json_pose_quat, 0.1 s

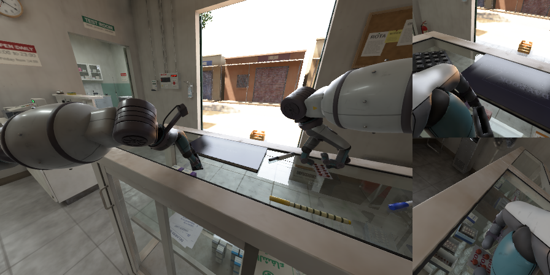R 832 -94 0, 0 1 -100, 13 -99 -1, 20, tips 24 29 133, 26 83 135, 8 55 92. L 616 303 28, 40 -41 -82, -71 -70 1, 32, tips 22 -21 153, 22 -93 154, 8 -55 92. Camera 258 47 277, 81 47 -36, 50 -86 0
{"right": {"position": [0.832, -0.094, 0.000], "rotation": [0.003, -0.998, -0.067, 0.002], "gripper": 0.020, "thumb": [0.024, 0.029, 0.133], "index": [0.026, 0.083, 0.135], "middle": [0.008, 0.055, 0.092]}, "left": {"position": [0.616, 0.303, 0.028], "rotation": [0.119, 0.880, -0.368, 0.275], "gripper": 0.032, "thumb": [0.022, -0.021, 0.153], "index": [0.022, -0.093, 0.154], "middle": [0.008, -0.055, 0.092]}}

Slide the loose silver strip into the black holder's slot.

{"right": {"position": [0.832, -0.094, 0.001], "gripper": 0.004, "thumb": [0.024, 0.032, 0.132], "index": [0.026, 0.080, 0.134], "middle": [0.008, 0.054, 0.088]}, "left": {"position": [0.616, 0.303, 0.031], "gripper": 0.015, "thumb": [0.025, -0.057, 0.144], "index": [0.028, -0.059, 0.145], "middle": [0.008, -0.054, 0.088]}}
